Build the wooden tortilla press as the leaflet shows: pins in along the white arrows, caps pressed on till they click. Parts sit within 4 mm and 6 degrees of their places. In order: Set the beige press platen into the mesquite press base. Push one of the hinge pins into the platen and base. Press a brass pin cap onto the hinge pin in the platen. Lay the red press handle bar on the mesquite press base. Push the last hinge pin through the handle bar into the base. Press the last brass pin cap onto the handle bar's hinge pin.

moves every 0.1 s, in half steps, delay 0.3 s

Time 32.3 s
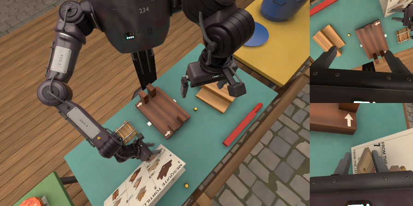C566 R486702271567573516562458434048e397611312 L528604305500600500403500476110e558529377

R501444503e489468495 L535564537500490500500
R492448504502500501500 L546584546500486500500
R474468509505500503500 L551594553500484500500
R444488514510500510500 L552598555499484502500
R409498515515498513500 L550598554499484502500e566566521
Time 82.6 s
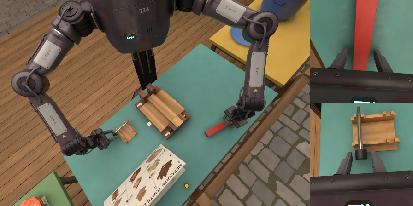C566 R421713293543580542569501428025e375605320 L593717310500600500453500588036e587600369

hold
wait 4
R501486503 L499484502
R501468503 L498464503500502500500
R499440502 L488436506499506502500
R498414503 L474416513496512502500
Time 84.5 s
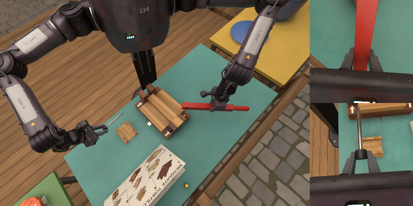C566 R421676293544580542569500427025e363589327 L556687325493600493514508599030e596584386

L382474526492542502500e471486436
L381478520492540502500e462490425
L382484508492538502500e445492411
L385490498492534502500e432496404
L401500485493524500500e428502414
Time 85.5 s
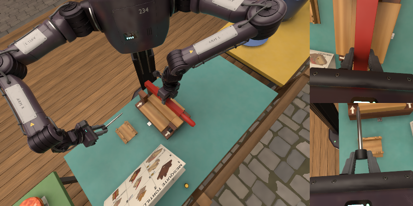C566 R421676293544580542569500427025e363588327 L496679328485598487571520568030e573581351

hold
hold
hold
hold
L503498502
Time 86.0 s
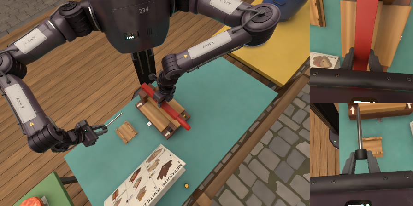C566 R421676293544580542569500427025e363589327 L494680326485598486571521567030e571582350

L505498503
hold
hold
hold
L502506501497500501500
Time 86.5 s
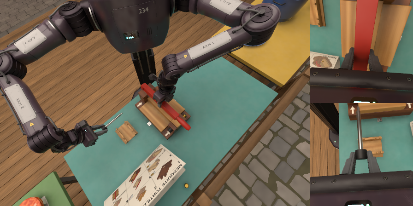C566 R421676293544580542569500427025e363589327 L495680326485598486571521567030e571582350

L503512499
L503512502
L502510504
L505506506
L507502507
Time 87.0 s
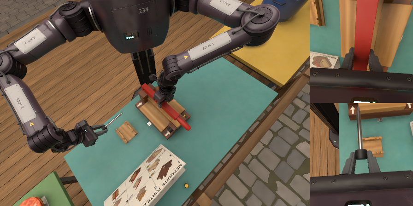C566 R421676293544580542569500427025e363589327 L495682326485598485571521567030e572583350

L505504506502500497500
L502510504506500492500
L499518502512502486500
L499522502514502483500
L501524503514500483500
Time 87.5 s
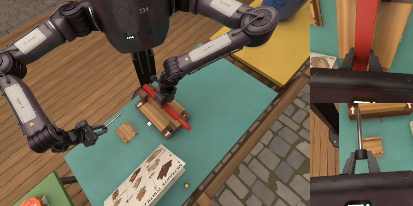C566 R421676293544580542569500427025e363589327 L496684327486598486571519568030e570584349

L502524501512500486500
L502520501507500493500
L502514504
hold
hold
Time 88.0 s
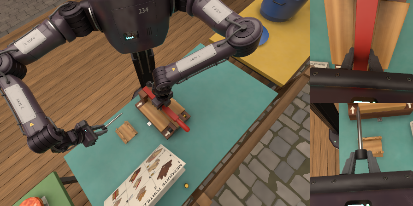C566 R421676293544580542569500427025e363589327 L495691326500600499573501569030e559587342

hold
hold
L502500501500500500522
hold
L501500503
hold
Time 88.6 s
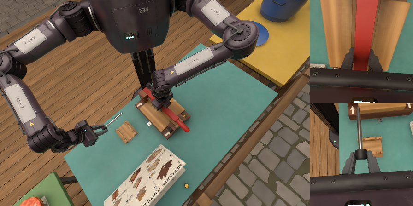C566 R421676293544580542569500427025e363589327 L495692326500600500573500569030e559588342

hold
hold
L501492503
L501478503
L504460505e507474505
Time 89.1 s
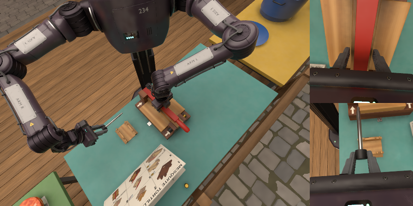C566 R421676293544580542569500427025e363589327 L495693326500600500573500569052e559588342

L510446510e515462510
L522446520
L535454537
L540470540
L532484532
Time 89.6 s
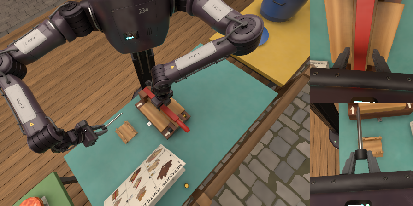C566 R421676293544580542569500427025e363589327 L497683327500600499573501569052e562581344

L519494518
L509498508
hold
hold
hold
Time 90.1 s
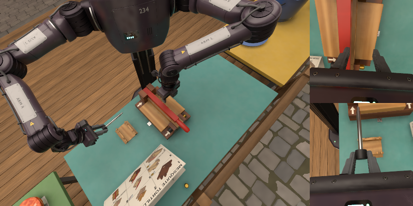C566 R421676293544580542569500427025e363589327 L504678335500600499573501569052e570578350

B501499496
B503496484
B506491467
B509486451
B512483441
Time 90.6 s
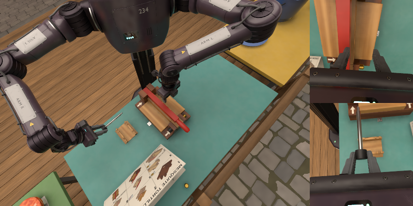C566 R420676293544580541568500427025e361589329 L503678334500600500573501568052e568578347

B513482435
B512481434
B511483440
B509486450
L507498505 B507490463
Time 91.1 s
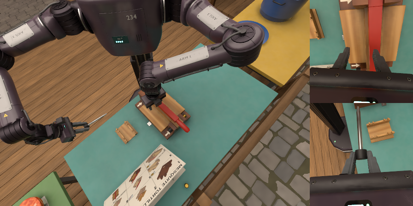C566 R389677297552580532552500414025e337589346 L479678320500600500586500551052e543578318

B503495480
hold
hold
hold
hold
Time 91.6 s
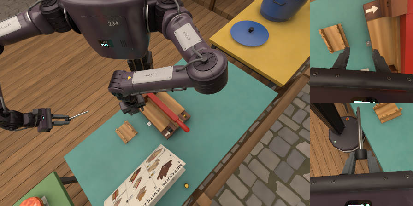C566 R368676305556580524539500408025e326589358 L461678315500600500592500539052e528578306

hold
L509500494497502501494
L527502485492506502500
L552504470483512503500
L571506454475518505500
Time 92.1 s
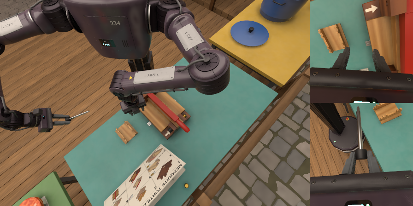C566 R369676305556580524539500408025e327589358 L462678315500600500592501539052e529578306

R506496502 L587506441469522506500
L596508435466526503500
L600508433463526501500e620532593
R501498503 L598506432464524499500e617546615
L597510434466524500500e608554636
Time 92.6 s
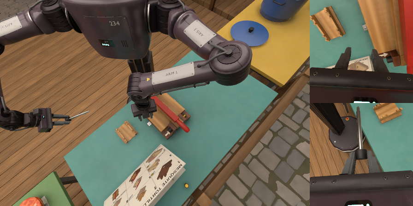C566 R369676305555580524539500408025e327589358 L479679302495598479597510523046e552579318

L597512431468524500500e585550637
L596518428474522502500e550530610
L589526425482520505500
L576538422495520511500
L565546421506518516500
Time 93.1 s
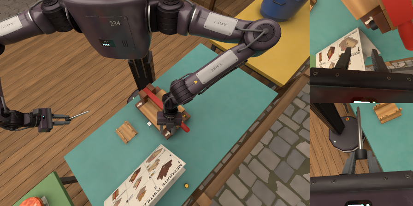C566 R369676305555580524539500408025e327589358 L505683283487587453599513497046e577591352

L553552420516516519500
L543558420522516520500
L529558413518516513500
L517552405507516500500
L504542400493516485500
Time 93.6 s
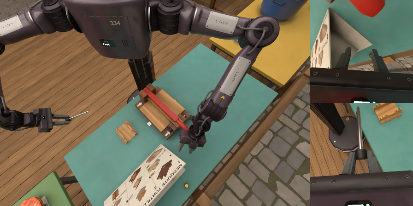C566 R369676305555580524539500408025e327589357 L525695261468586460595527481046e573593343

L491532401481516475500
L483520415474512470500
L484512435476508471500
L491504457482506477500
L494500477489504485500
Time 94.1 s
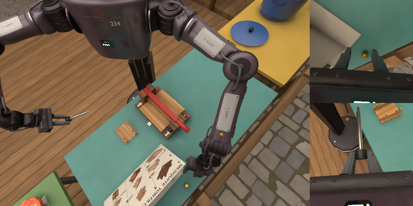C566 R369676305555580524539500408025e327589358 L526708235470588463592518466046e555600321

L498498489
L499498497
hold
hold
hold
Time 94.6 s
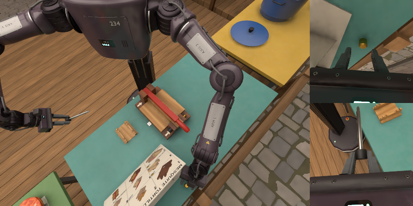C566 R369676305555580524539500408025e327589358 L524709225480587454592500461046e549602317

hold
hold
L501498506
hold
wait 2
L500504500
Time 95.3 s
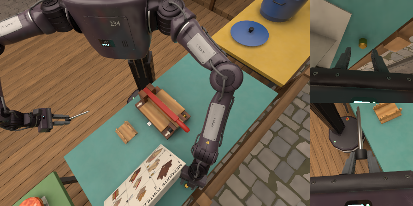C566 R369676305555580524539500408025e327589358 L524710226481587454592500461046e550602317

L499514497
L498522496
L501526496
L499522497
L501514498497500501460
L500506500497500501460
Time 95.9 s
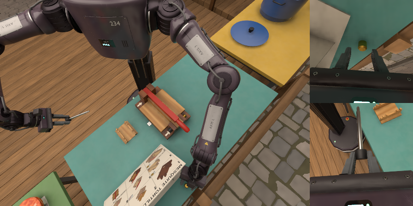C566 R369676305555580524539500408025e327589358 L524713225481587454592500461046e547606316

L502500504500500500460
hold
L501498503500500500466
hold
R503498502 L501496503
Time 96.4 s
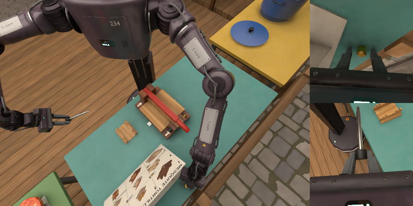C566 R369676305555580524539500408025e327589358 L524717224480586454592500461027e545607315

R517502504500498500500 L499482504
R534506507500494500500 L502462508502500504500
R565512511499488502500 L500440524509498518500
R593518513499484502500 L497426547518498534500
R611522516499482502500 L494426569527498548500
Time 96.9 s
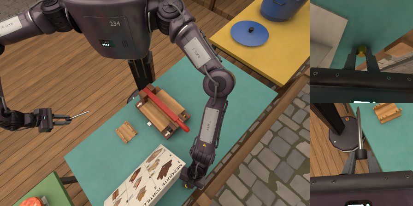C566 R372677305555580525540501408025e327589357 L524714224480587454592501461021e548605316

R620522517498482499500 L491432584535496561500
R621524518498480499500e542520439 L490438595540490565500
R620526517498480499500e552518432 L490438602543486561500
R617526521500482500500 L490436610543476557500
R614524525500484500500 L489436614545466551500
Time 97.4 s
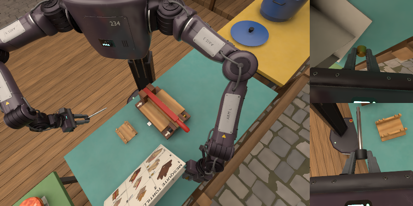C566 R399683309550580533554500416025e334594345 L522696240447580472584545470021e563598329

R600522531499486497500 L489438617546460542500
R580520531499490497500 L488440619546456532500
R552516526 L486446619547452528500
R528510519500498500500 L481454618547452528500
R509504511 L476468619545454526500e512466613
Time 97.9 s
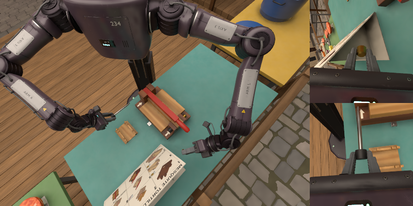C566 R430690315544580540567500426025e349601332 L520680270421558479555581519021e578594357

L473484620543454525500e500472612
L470500618540456523500e492472599
L467512618540460520500e487472586
L462522617538460519500
L461528616535462517500
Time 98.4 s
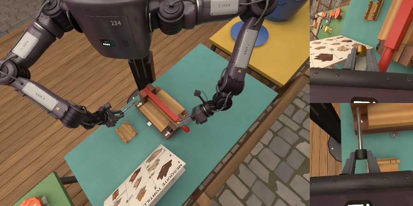C566 R436692318544580541568500427025e351603330 L514672302421551465515571569021e580584389

L462530615535462517500
L462528610533462518500e490478518
L468522595526468518500e501486484
L475518575520476514500e512494458
L480516564516480511500e524510409
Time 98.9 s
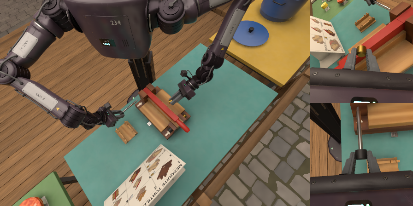C566 R436692318543580541568500427025e351603330 L504679333427551454474542587021e576577402

L478518563516480511500e529542364
L473520567519476515500
L469520569517474517500
L467520565516474516500e485640424
L458522554514476515500e473636465
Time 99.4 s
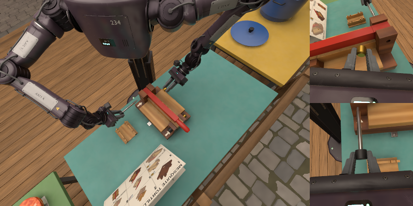C566 R436692318543580541568500427025e351603330 L498684353432552448450520584021e581585377

L457522531511482512500e476598493
L467516506505490506500e485552504
L479508495502496501500e494518505
L491502496
hold
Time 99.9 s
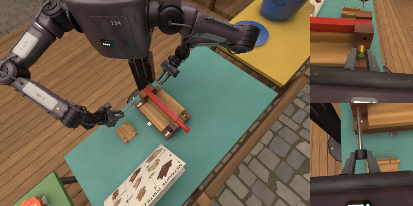C566 R436692318544580541568500427025e351603330 L488690366436550441432500574021e576614367

L499500502500500500500
hold
hold
hold
R496498502 L497500501
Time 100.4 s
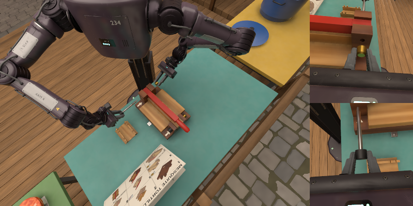C566 R436692318543580541568500427025e351603330 L486691365437550441432500573021e576615367

hold
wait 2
R508498510
R515498517
R518498520
R516498519
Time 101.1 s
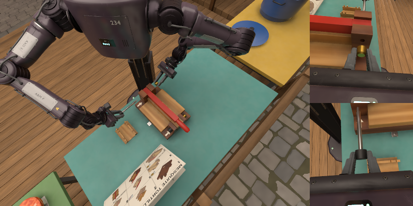C566 R436692318543580541568500427025e351603330 L486691365437550441432500573021e576615367

R516498516499500497500
R513498516
R511498515
R511498515
R515498517
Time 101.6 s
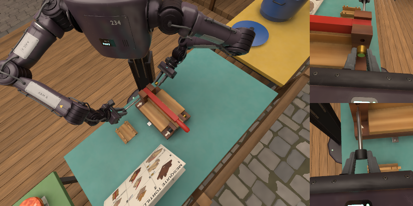C566 R441692322544580541569500427025e352605330 L486691365437550441432500573021e576615367

R516500519
R520500521
R522498525
R529498532e517506490
R535498537e521506488
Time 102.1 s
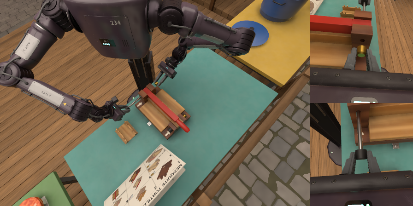C566 R445692327544580541568500427025e353607330 L486691365437550441432500573021e576615367

R539498539
R539498539
R534498536
R530500533
R523500526
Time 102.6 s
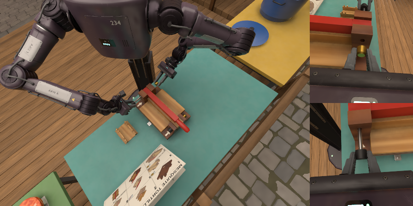C566 R454692335544580541568500427025e358610328 L486691365437550441432500573021e576615367

R516498519
R506498512
hold
hold
L493498500
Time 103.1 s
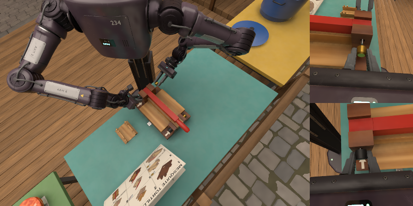C566 R461692342544580541568500427025e361612327 L486691365437550441432500573021e576615367

L488498496499498502500
L487498494e500502507
L487500494e503496509
L488500492e502496504
L487498491e500500500
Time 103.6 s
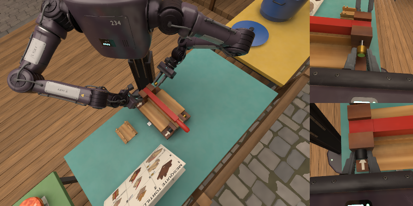C566 R461692342544580541568500427025e361612327 L485691364437550440431500572021e576616368

R503500507 L485498490e501500503
R506500509 L484498491e501500503
R511498512 L482496487
R515498517 L480496484
L480496484
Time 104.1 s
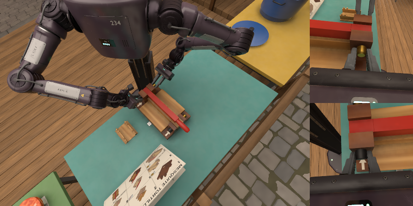C566 R461692342544580541568500427025e361612327 L482691362437550440431500572021e576616369

L484496489
R508498513 L490496493
R503498507 L497496501
R499498504 L503496507e503494509
R498500503 L508498513e506490509
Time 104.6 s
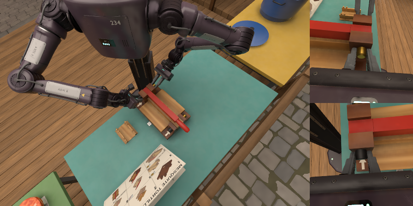C566 R461692342543581540568500427025e362612326 L481691361438551441431500572021e576616369

L510500514e504492505
hold
hold
hold
R497500501499498502511 L510500514501500498512
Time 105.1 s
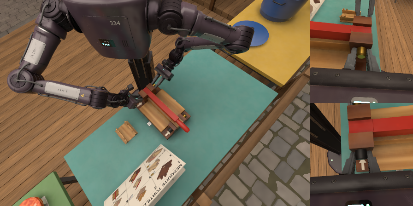C566 R461692342544580541568499427025e361612327 L481691361437549440431500572021e576615370

hold
R496500502500500500500
hold
R501498503
hold
R495494497 L504496505
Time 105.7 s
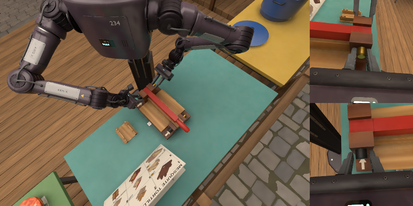C566 R461692342544580541568500427036e361612327 L481691361437549440431500572023e576615371

R490482490 L510490510
R480468479 L527480524
R471454465 L550470537
R467454450 L563470539
R468464437 L569476531
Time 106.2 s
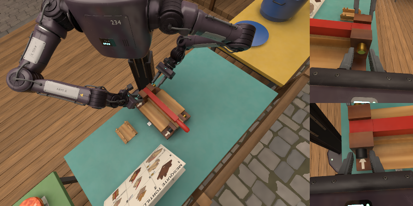C566 R460689340544580541569500427036e359610327 L485689364437550440431500572033e578611371

R475478441 L560484519
R485488458 L540490513
R492494477 L520494506
L507498505
L499500504
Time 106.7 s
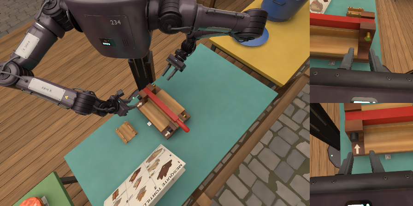C566 R452680325544580541569500427036e357602327 L502683372437550441431500573033e581598372

hold
hold
hold
hold
hold
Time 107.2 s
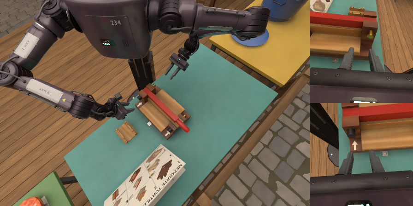C566 R452680324544580541569500427036e357602326 L503683372437550440431500572033e581597372

hold
hold
hold
hold
hold
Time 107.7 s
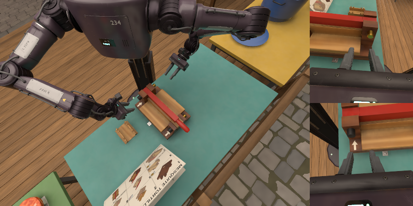C566 R452680324544580541569500427036e357602326 L503683372437550440431500572033e581597372

hold
hold
hold
hold
hold
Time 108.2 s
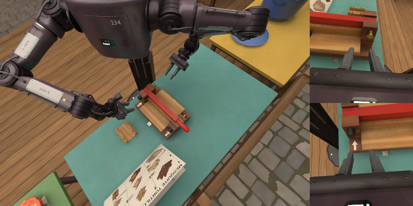C566 R452680324544580541569500427036e357602326 L503683372437550440431500572033e581597372

done
